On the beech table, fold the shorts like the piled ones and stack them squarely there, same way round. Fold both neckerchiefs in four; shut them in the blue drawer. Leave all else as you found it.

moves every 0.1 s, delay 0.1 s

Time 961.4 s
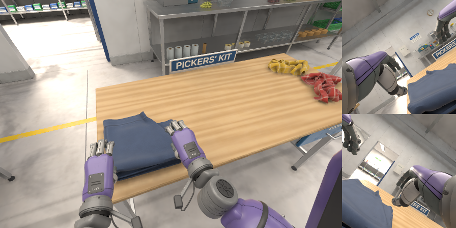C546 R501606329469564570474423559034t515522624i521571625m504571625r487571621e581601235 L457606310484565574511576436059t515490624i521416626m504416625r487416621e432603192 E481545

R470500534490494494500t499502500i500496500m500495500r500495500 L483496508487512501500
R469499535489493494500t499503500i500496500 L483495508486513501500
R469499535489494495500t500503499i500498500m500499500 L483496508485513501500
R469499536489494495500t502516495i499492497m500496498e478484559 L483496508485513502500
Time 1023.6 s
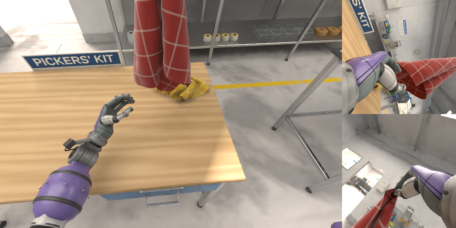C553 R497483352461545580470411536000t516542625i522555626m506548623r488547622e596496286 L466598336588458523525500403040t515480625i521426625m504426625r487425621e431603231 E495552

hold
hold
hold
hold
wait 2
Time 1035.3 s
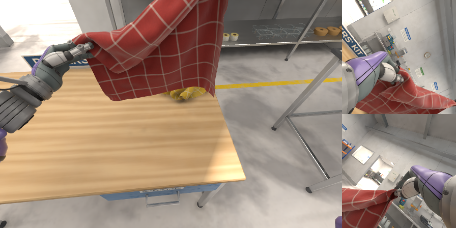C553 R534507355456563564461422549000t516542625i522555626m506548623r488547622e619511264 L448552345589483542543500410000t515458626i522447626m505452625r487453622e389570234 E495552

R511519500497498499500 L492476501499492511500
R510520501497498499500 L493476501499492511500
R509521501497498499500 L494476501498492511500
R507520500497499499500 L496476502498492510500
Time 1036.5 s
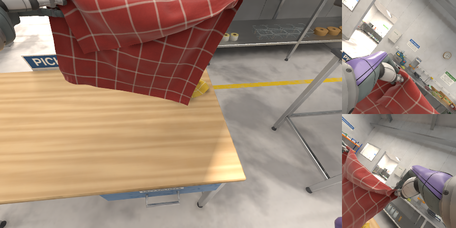C553 R542527355455571555455429555000t516543624i522555626m506547623r488547622e622517259 L442529346573517566564516425000t515458626i522447626m505452624r487453622e380547240 E495552

hold
L500499500
hold
hold
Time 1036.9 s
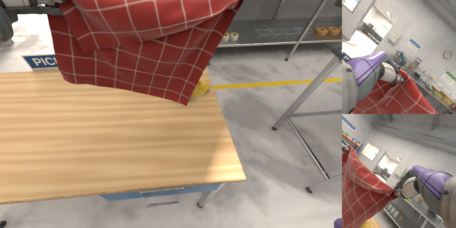C553 R542528355455571554455429554000t516543624i522555626m506547623r488547622e622517259 L442528346573517567564517425000t515458626i522447626m505452624r487453622e380546240 E495552

hold
hold
hold
hold
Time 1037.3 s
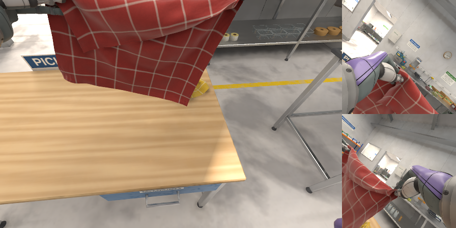C553 R542528355455571554455429554000t516543624i522555626m506547623r488547622e622517259 L442528346573517566564517425000t515458626i522447626m505452624r487453622e380546240 E495552

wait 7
B500501500
B500504500
B500508500
B500511500
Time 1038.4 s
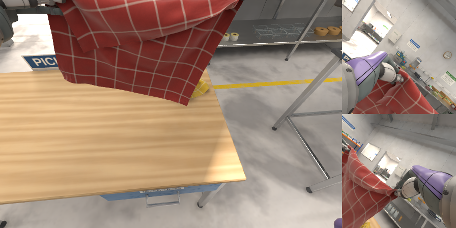C553 R542528355455571554455429554000t516543624i522555626m506547623r488547622e622517259 L442528346573517566564517425000t515458626i522447626m505452624r487453622e379546240 E495552

L498500500 B500514500
B500518499
B500520499
B500523500
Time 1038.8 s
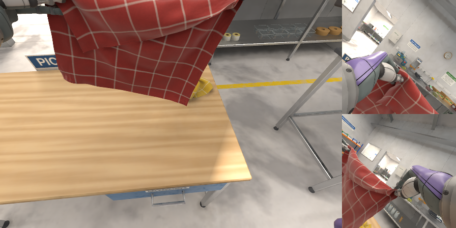C553 R542528355455571554455429554000t516543624i522555626m506547623r488547622e622517259 L442528346573517566564517425000t515458626i522447626m505452624r487453622e379546240 E495552

B500526500
B500528499
B500530499
B500532500
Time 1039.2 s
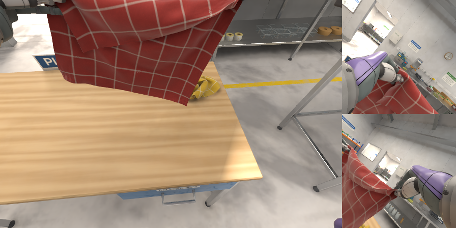C553 R542528355455571554455429554000t516543624i522555626m506547623r488547622e622517259 L442528346573517567564517425000t515458626i522447626m505452624r487453622e380546240 E495552

B500534500
B500536499
B500537499
B500538499
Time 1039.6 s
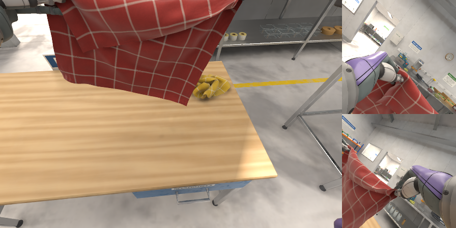C553 R542528355455571554455429554000t516543624i522555626m506547623r488547622e622517259 L442528346573517567564517425000t515458626i522447626m505452624r487453622e379546240 E495552

B500540499
B500540499
B500540500
B500541500
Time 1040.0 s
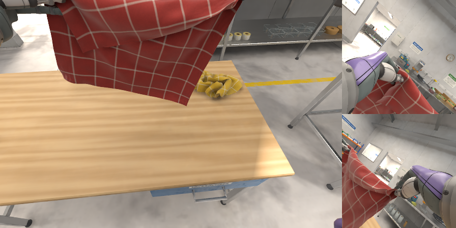C553 R542528355455571554455429554000t516543624i522555626m506547623r488547622e622517259 L442528346573517567564517425000t515458626i522447626m505452624r487453622e380546240 E495552

B500541499
B500541499
B500540499
B500539499
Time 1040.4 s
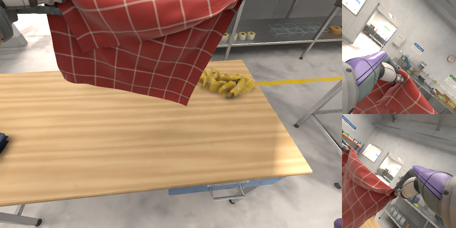C553 R542528355455571554455429554000t516543624i522555626m506547623r488547622e622517259 L442528346573517566564517425000t515458626i522447626m505452624r487453622e379546240 E495552

B500538499
B500536500
B500535500
B500533499
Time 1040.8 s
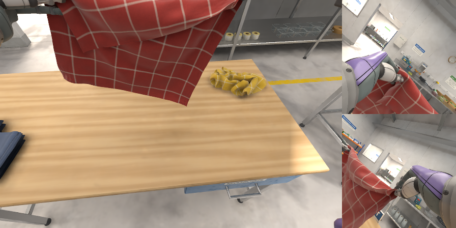C553 R542528355455571554455429554000t516543624i522555626m506547623r488547622e623517259 L442528346573517566564517425000t515458626i522447626m505452624r487453622e380546240 E495552

B500531499
B500529499
B500527500
B500524500
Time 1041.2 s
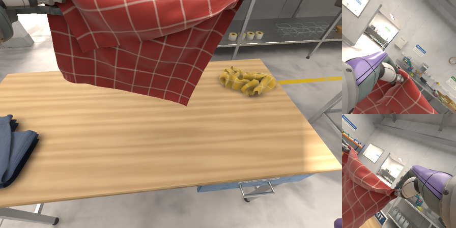C553 R542528355455571554455429554000t516543624i522555626m506547623r488547622e623517259 L442528346573517566564517425000t515458626i522447626m505452624r487453622e380546240 E495552

B500521500
B500518499
B500515499
B500512500
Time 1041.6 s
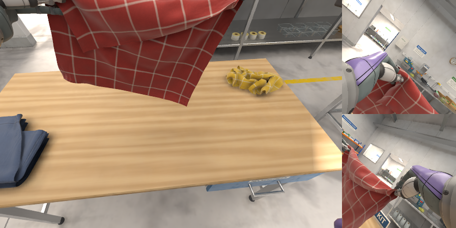C553 R542528355455571554455429555000t516543624i522555626m506547623r488547622e623517259 L442528346573517566564517425000t515458626i522447626m505452624r487453622e380546240 E495552

B500509500
B500506500
hold
hold
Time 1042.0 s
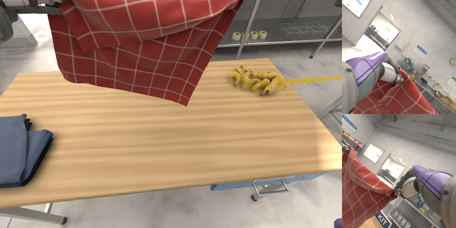C553 R542528355455571554455429555000t516543624i522555626m506547623r488547622e623517259 L442528346573517566564517425000t515458626i522447626m505452624r487453622e380546240 E495552

hold
hold
hold
hold
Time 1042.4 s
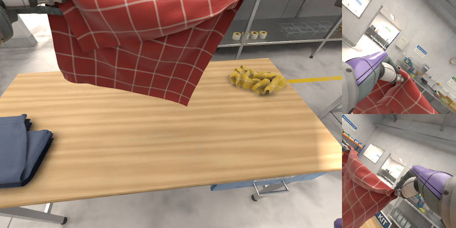C553 R542528355455571554455429554000t516543624i522555626m506547623r488547622e622517259 L442528346573517566564517425000t515458626i522447626m505452624r487453622e379546240 E495552

hold
hold
R500500498 L500503498500500501500
R500500496 L501506495
R501500494499499499500 L501509492501500502500
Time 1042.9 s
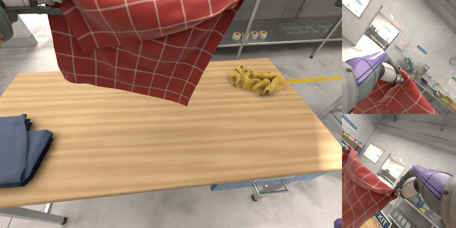C553 R542528354455571554455429555000t516543624i522555626m506547623r488547622e622517259 L442528346573518566564517425000t515458626i522447626m505452624r487453622e379546239 E495552

R501501492499498499500 L501512490502500504500
R500501490 L502515488502501505500
R500502489499498500500 L502517487501501505500
R500502489499498499500 L502517487501501504500
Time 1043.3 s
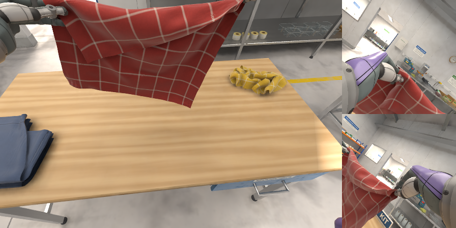C553 R542528351455572553453430554000t516543624i522555626m506547623r488547622e623518256 L443533342572520567563522425000t515458626i522447626m505452624r487453622e379546235 E495552

R500502489499498499500 L501518488501500504500
R499502489499498499500 L502519488502501505500
R499502489499498499500 L502518488502501505500
R499502490499498499500 L501519489501501505500
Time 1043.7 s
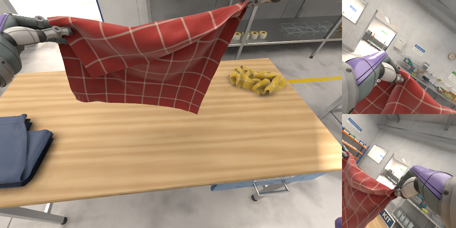C553 R542529346454573551451432554000t516543624i522555626m506547623r488547622e624520254 L444541337571523566561527425000t515458626i522447626m505452624r487453622e378545229 E495552

R499502490 L501519489501500504500
R498503490498499499500 L501519490501500502500
R498503490498498499500 L501520490e503514488
R497503490 L501520490e506521487
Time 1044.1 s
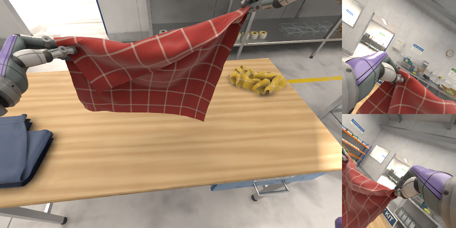C553 R542530342454574549449433554000t516543624i522555626m506547623r488547622e625522251 L444549332570526566559532426000t515458626i522447626m505452624r487453622e377546225 E495552

R497504490499498499500 L501520491e507524485
R497504491 L500518492e508524485
R497503492499499499500 L500517493e509524486
R498503494499499499500 L500514495e508519489
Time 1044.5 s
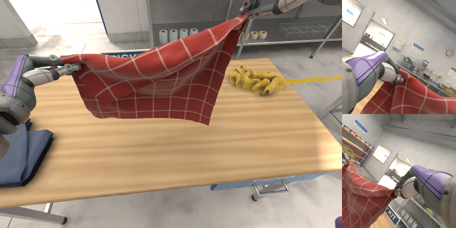C553 R541532338454576546447435554000t516543624i522555626m506547623r488547622e626523250 L444557328570526566559532425000t515458626i522447626m505452624r487453622e380555219 E495552

R498501496 L501508497e507514492
L500504499
hold
L500501500
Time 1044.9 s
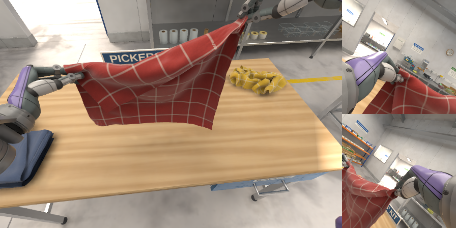C553 R540532336454576545446435554000t516543624i522555626m506547623r488547622e626524249 L444561327570526566559532426000t515458626i522447626m505452624r487453622e383561216 E495552

hold
hold
hold
hold
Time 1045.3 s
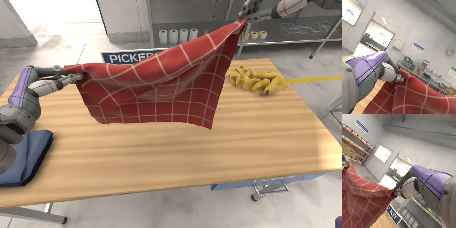C553 R540533336454576545446436554000t516543624i522555626m506547623r488547622e626524249 L444562327570526566559532425000t515458626i522447626m505452624r487453622e383561216 E495552

hold
hold
hold
hold
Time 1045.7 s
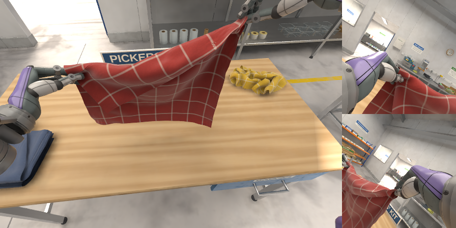C553 R540533336454576545446436554000t516543624i522555626m506547623r488547622e626524249 L445562327570526566559532425000t515458626i522447626m505452624r487453622e383561216 E495552

hold
hold
hold
hold
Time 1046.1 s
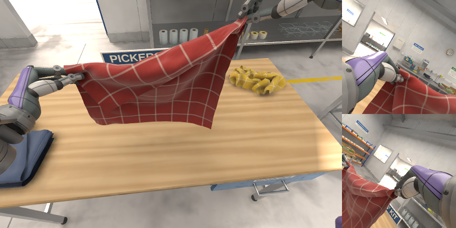C553 R540533336454576545446436554000t516543624i522555626m506547623r488547622e626524249 L445562327570526566559532425000t515458626i522447626m505452624r487453622e383561216 E495552

hold
hold
R500501504 L500501504500500501500
R499502508 L499502509
R498503514 L498504514501500501500
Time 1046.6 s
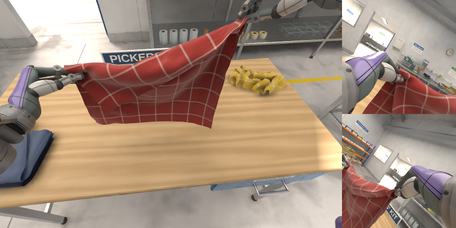C553 R540533337454576545446435554000t516543624i522555626m506547623r488547622e626523250 L445562327570526566558532425000t515458626i522447626m505452624r487453622e383561216 E495552

R499504518500501500500 L498505518501499502500
R498505522 L498506522501499502500
R498505526500502500500 L497507526501499502500
R497506529 L497508528501500502500
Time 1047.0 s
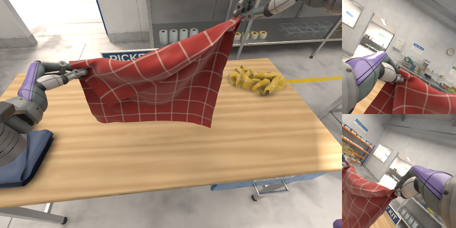C553 R539534342454577545446436554000t516543624i522555626m506547623r488547622e624520255 L444563333569527567558534426000t515458626i522447626m505452624r487453622e385565222 E495552

R497506528500502500500 L497508528501500502500
R498505527e490490520 L497508527501499502500e506507522
R498505527501501500500 L498507527501499503500e507506523
R498505528501502500500 L498507527501500503500e508507522
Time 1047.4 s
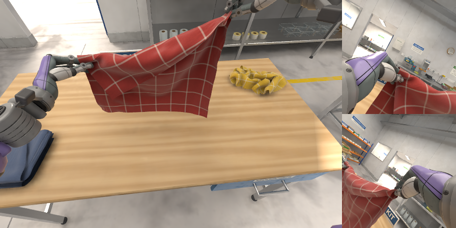C553 R538537355456577546447436556000t516543624i522555626m506547623r488547622e620516264 L443567347568528568557537427000t515458626i522447626m505452624r487453622e388570231 E495552

R498506528 L498507527501500502500e510508521
R498506528500501500500 L497508527501499502500e510507521
R498505528500501500500 L497507527501499502500
R498506527500502500500 L497508527501499502500
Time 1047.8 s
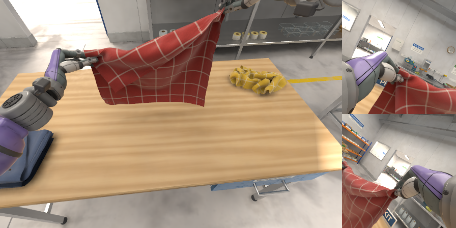C553 R537539367456577547448436556000t516543624i522555626m506547623r488547622e615516273 L442570358567529568556540428000t515458626i522447626m505452624r487453622e392573241 E495552

R498506527 L497507527501499503500
R498506528501502500500 L498508528501500503500
R498506527 L498507527501500502500
R498505525 L498507524501499502500
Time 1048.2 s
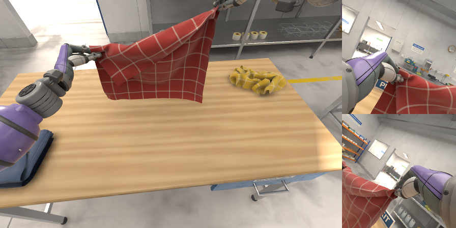C553 R536542379457577548449436557000t516543624i522555626m506547623r488547622e610520281 L441573370566530569555543429000t515458626i522447626m505452624r487453622e397575250 E495552

R498504520500501500500 L497506520
R498503515 L498504515
R499502511500501500500 L499502511501500501500
R500501506 L500502505
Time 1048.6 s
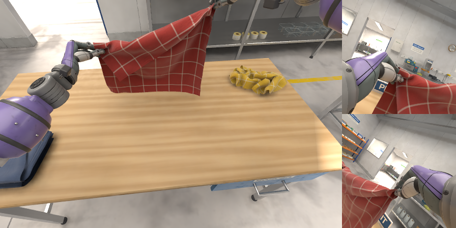C553 R535543388458577548450436558000t516543624i522555626m506547623r488547622e605524287 L440576379565531570555545429000t515458626i522447626m505452624r487453622e402577257 E495552

hold
hold
hold
hold
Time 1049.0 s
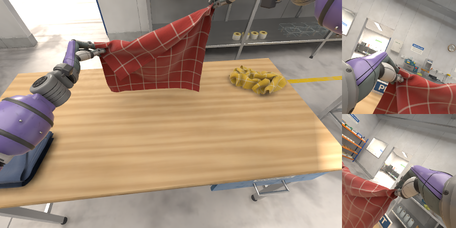C553 R535544389458577549450436558000t516543624i522555626m506547623r488547622e603524288 L440576380565531570554546430000t515458626i522447626m505452624r487453622e403577258 E495552

hold
hold
hold
hold
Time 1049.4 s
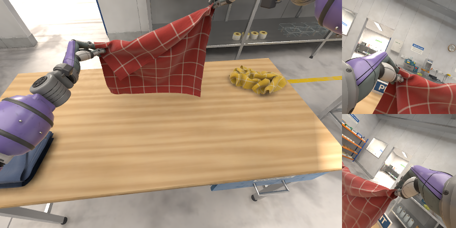C553 R535544389458577549450436558000t516543624i522555626m506547623r488547622e604524288 L440576380565531570554546430000t515458626i522447626m505452624r487453622e403577258 E495552

hold
hold
hold
R500502499 L500502499500500501500
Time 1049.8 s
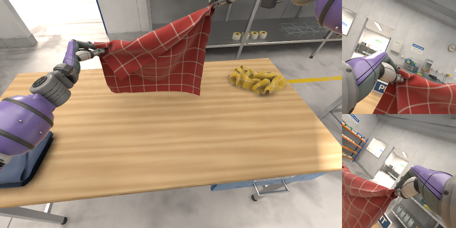C553 R535544389458577549450436558000t516543624i522555626m506547623r488547622e604524288 L440576380565531570554546430000t515458626i522447626m505452624r487453622e403577258 E495552

R500504498 L500504498
R500505497 L500505496500500501500
R501505496 L500506495500500502500
R501506495500499500500 L500508494
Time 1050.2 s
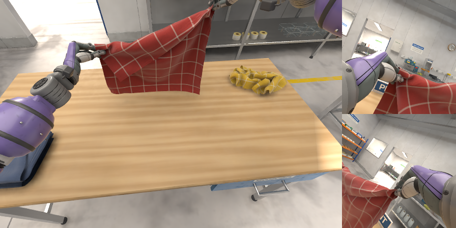C553 R535545389458577549450436558000t516543624i522555626m506547623r488547622e604525288 L440578379564531570554547430000t515458626i522447626m505452624r487453622e404578257 E495552

R501506495 L500508494501500502500
R501507494 L501509494501500502500
R501508494499499500500 L501509493500500503500
R500509493499499499500 L501511491500500503500
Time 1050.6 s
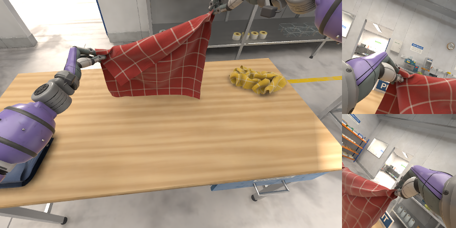C553 R535547386458577548450436558000t516543624i522555626m506547623r488547622e606526286 L440581377563533570552549430000t515458626i522447626m505452624r487453622e405581254 E495552

R500509492e504499496 L501511491501500503500
R501510491500499500500e505500495 L502513490501500503500
R501511491499498500500e505503495 L501512489501500503500
R501512491e505505494 L501513488501500503500
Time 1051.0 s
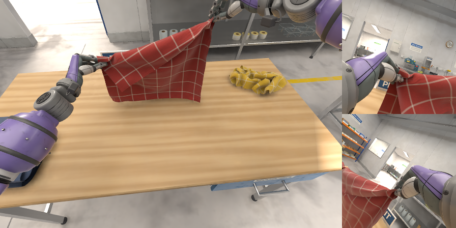C553 R535551383458577547448437558000t516543624i522555626m506547623r488547622e607527284 L440586373562535570550551430000t515458626i522447626m505452624r487453622e406584250 E495552

R501512490499499499500e505505494 L501513487501500504500
R501511489500499499500 L502513486500501504500
R501514487499498499500 L502516484499501503500
R501513487499498499500 L501514483499500503500
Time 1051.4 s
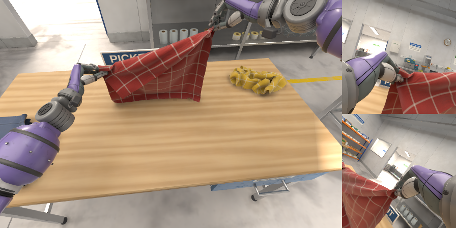C553 R536557379458578545447438557000t516543624i522555626m506547623r488547622e610529282 L441592367560538570547555430000t515458626i522447626m505452624r487453622e408588244 E495552

R501513487499498499500 L502515482499500503500
R502513487499498499500 L502515480499501503500
R502513486499498499500 L503516480499501503500
R501512486499498500500 L502515480499500503500
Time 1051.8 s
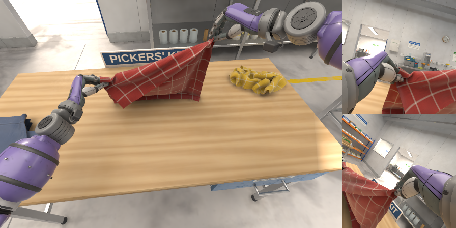C553 R536562373458580543444439557000t516543624i522555626m506547623r488547622e612531279 L441598360559542569544555429000t515458626i522447626m505452624r487453622e408590237 E495552

R501512486499498500500 L502515480499500503500
R502512486499498499500 L502513480499501503500
R502512486499497499500 L502513481499501503500
R501512485499497499500 L502512483499500503500
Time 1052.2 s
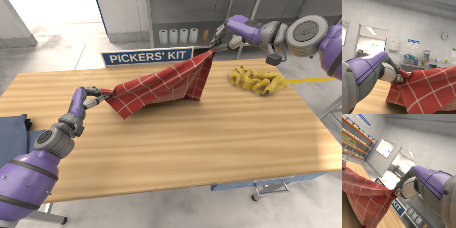C553 R537568367457580541442441556000t516543624i522555626m506547623r488547622e615534275 L442604351557545568541556428000t515458626i522447626m505452624r487453622e410593229 E495552

R501512485499498499500 L502511484498500504500
R501512485499498499500 L501509486499501504500
R501512485499498499500 L501509487499503504500
R501512485499498499500 L501508489499504504500
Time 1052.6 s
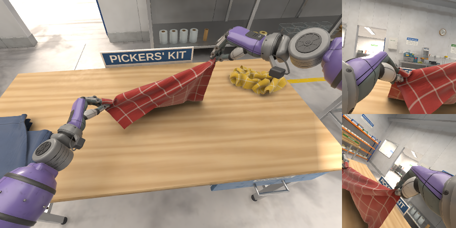C553 R537572362457581539440442555000t515544624i522556627m505545622r488547622e617536271 L443609345555549567538557427000t515458626i522447626m505452624r487453622e410593222 E495552

R502511486499498499500 L501506490500506504500
R502512485499498499500 L501506490500507504500
R502512486499498499500 L500506491500506505500
R501512486499498500500 L500505492500506505500e497498497
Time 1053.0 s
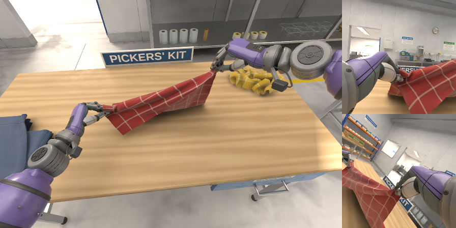C553 R538578354457583536437444553000t515544624i522556627m505544622r488547622e619538268 L443612339557553563529558424000t515458626i522447626m505452625r487453622e408592220 E495552

R501513486499498500500 L500505493500507505500e498498497
R501512485499498499500 L501504493500507504500e495496499
R501511486 L501504493501506504500e494495499
R501513485499498499500 L500505493500506505500e494496499
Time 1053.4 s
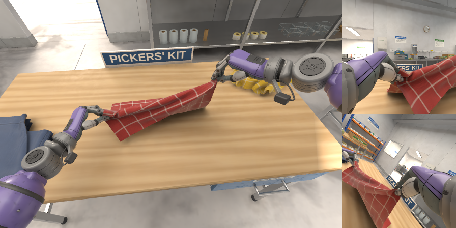C553 R539583348457583534435445552000t515544624i522556627m505544622r488547622e620540264 L444614336559557557517560422000t515457625i522447626m505452625r487453622e406590219 E495552

R502512485 L500503494500506505500e494495500
R502512486499499499500 L501503494500506505500
R501512486499498499500 L501503494500507505500
R501512486 L500504494500507504500
